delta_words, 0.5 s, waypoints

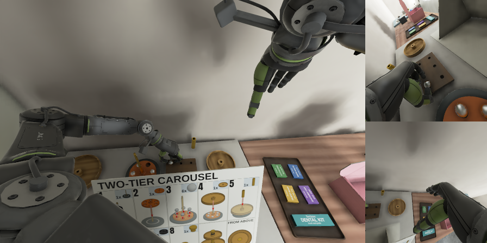R 175 199 282, 0 100 0, 48 0 88, 96, tips 15 -12 123, 21 106 124, 4 106 125, -13 107 122, -28 104 102. L -56 617 348, -1 99 -17, -100 0 2, 15, tips 17 -26 106, 17 -68 108, 6 -44 74, -10 -40 66, -22 -39 60. Base. Camera 642, 0 70 71, 100 0 0

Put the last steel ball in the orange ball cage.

R right 0 tipaway 0 L down 12 tipaway 0 close 9t501495500i501507500m500501500r500500499l500500500 B501500500
